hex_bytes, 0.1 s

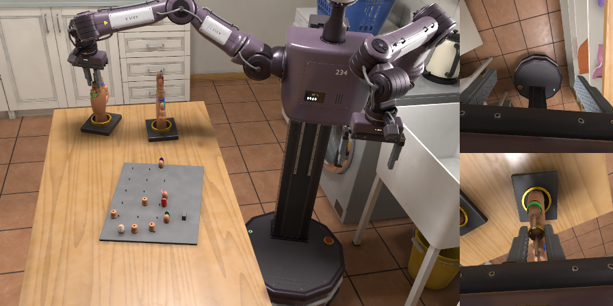R -431 758 1418, 3 99 13, -98 1 18, 22. L 371 645 876, 0 100 0, -99 0 11, 110. Base. Camera 1829, 3 59 81, 100 -6 0

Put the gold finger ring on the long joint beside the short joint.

7F780283A80687B7FEFFF800800800800800800000800800800
